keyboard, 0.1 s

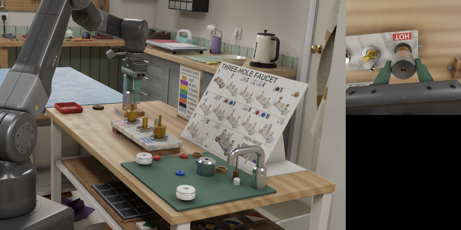R -117 359 1641, 0 100 0, -49 0 87, 49. Base. Camera 495, 1 25 97, 100 -6 0

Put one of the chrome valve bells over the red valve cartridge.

> f10 x10
